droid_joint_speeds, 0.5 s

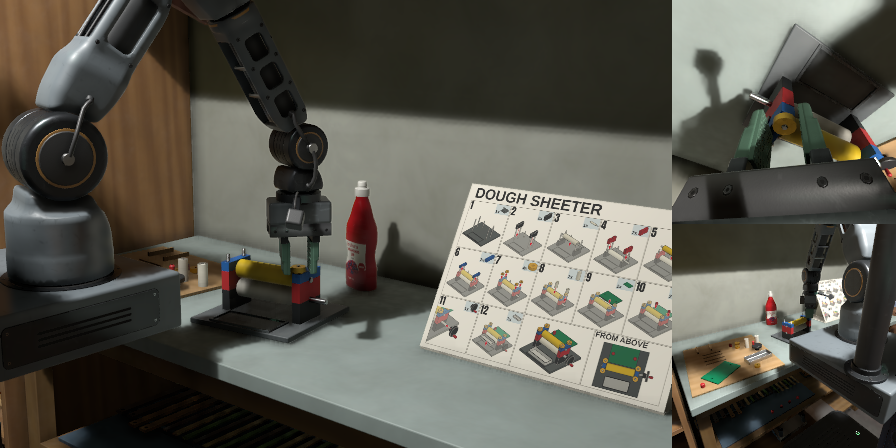R joints 17 27 124 0 29 -68, 412 -109 107, 0 0 -100, -78 63 0, 30. Torso joints 450. Base. Camera -605 -1067 483, 74 64 -22, 66 -75 0

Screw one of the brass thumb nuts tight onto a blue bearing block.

[0.00, 0.00, 0.00, 0.00, 0.00, -0.44, 0.85, 0.000, 0.000, 0.000, 0.000]
